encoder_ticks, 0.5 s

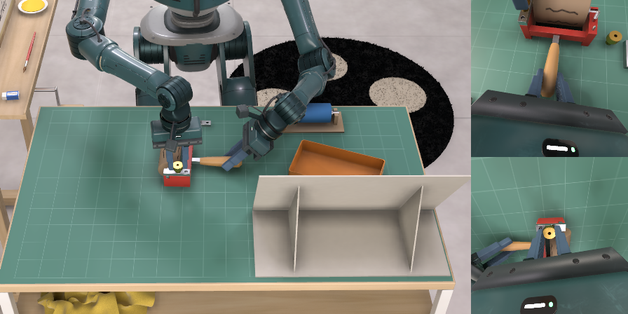R joints 87 12 -86 56 -94 91 -139, 587 -81 70, 0 -1 -100, 6 -100 1, 21. L joints 44 17 -31 78 -108 85 -70, 540 43 19, 4 -70 -72, -97 13 -18, 25. Torso joints 344. Base. Camera 1904 -113 1344, -72 9 -69, 11 99 2
3038,2181,1067,2680,974,3086,461,21,2544,2238,1694,2940,816,3012,1251,25,344,0,0,2048

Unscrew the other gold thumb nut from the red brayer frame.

3042,2178,1061,2674,979,3083,140,0,2547,2237,1692,2935,816,3017,1246,0,344,0,0,2048
